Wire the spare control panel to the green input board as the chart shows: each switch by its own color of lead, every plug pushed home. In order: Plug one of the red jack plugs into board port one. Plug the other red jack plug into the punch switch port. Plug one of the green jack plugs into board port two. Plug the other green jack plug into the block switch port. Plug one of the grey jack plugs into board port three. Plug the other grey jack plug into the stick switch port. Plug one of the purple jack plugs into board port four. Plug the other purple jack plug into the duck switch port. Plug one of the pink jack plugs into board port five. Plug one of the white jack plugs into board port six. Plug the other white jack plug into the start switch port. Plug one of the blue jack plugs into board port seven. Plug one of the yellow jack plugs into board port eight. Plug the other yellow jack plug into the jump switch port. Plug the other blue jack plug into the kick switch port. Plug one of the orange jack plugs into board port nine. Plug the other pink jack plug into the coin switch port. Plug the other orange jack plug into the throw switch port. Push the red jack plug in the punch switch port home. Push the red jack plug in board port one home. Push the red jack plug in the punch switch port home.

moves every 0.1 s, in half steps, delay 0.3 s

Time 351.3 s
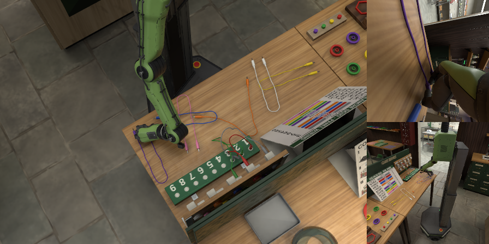C569 R433922409469568567409501458004t517534606i518563608m506544574r490540566e450835435

R506504500
Ri501494499
Ri501494499
R504502502i501494499
hold
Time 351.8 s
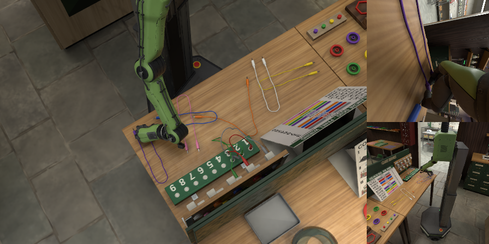C569 R433922409469568567409501457006t517531606i518561608m506544574r490540566e450835435

R502496502500498500500i500495500
R502484502500498502500i500495500
R500472502500498504500i500495500
R500466500500498506500t501507497i501495496m500500499r500500499
R500472500500498504500t501513495i502491493m500500497r500500497
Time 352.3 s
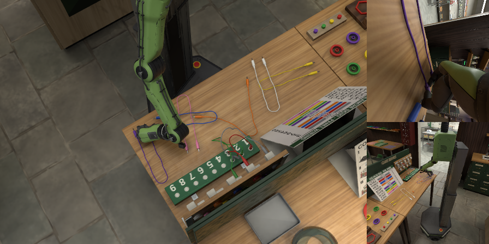C569 R434921409469568566410501457004t517530606i519555608m506544574r490540566e449835436

R500486500t502516492i503488490
Ri503486490m500500497r500500497
Rt502515491i503484489m500500497r500500497
Rm500500497
Rt501516491m500500497r500501497
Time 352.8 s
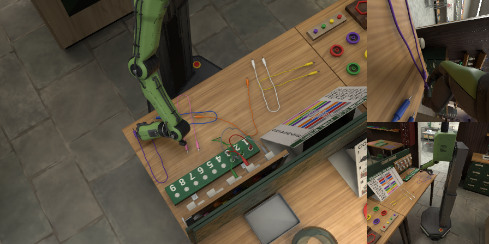C569 R433915409465567566411498455001t518533607i519555608m506544571r490540563e444835438

R500498498496490494500t500514492i503486491m500500497
R502498496489474481500t500512493i503487492m500500497r500501497
R502494496484462471500t500511493i503488493m500500497
R502486500482456467500r500501498
R502480500482454465500m500501498
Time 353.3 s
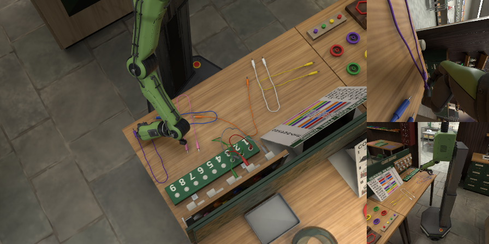C569 R433915408464569563413500451001t518533607i519555608m507544566r490541559e442835439

R504476500484454465500r500501499
R504476498484454465500
R502476494486454465500
R502478494490454465500t500510494
R502482496494454464500i502489493
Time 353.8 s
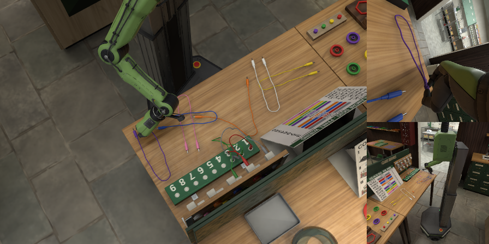C569 R434910406469590532447512416001t518533607i518555609m507545563r490543556e412824451

R502486496498456464500
R502490498500460466500i501489493
R500492500504464468500
R498492500508466467500
R496492500510470467500
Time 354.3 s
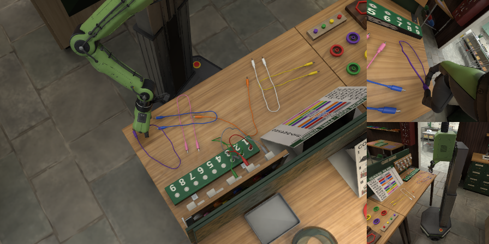C569 R435906405487598518486516402001t517534607i525554609m507545563r490543556e397807449

R494492498512474469500
R492490497512476469500t501507495i500491494
R492486493514478469500t501504497i500493496
R491480491514480469500t501503498i500494497
R491474487514484467500
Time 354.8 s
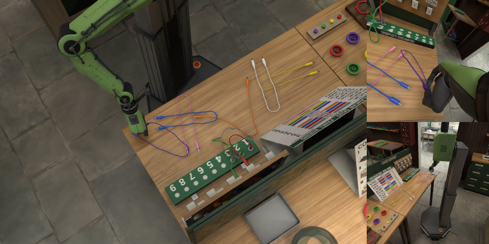C569 R435904405510596525519523405001t517534607i520555609m507545563r490543556e391791439

R491468485516486467500t500504498i500495498
R489460483516486467500t500504499i501497499
R500502502500500502500t500505498i501496498
Rt501505498
Rt500505498
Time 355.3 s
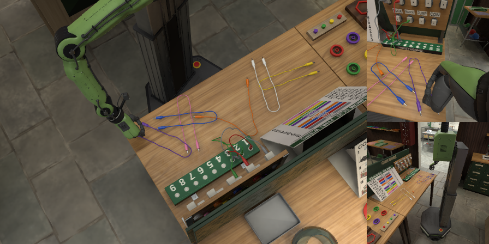C569 R433897402532586540542526413000t518537605i520549606m507545563r490543556e392785431

R502500500
Rt500505498
R500502498500500500500t501505498
R474518508497512512500t501503499i500499499m500500501r500500501
R439542522494528528500t500498500i499506500m500499506r500499505
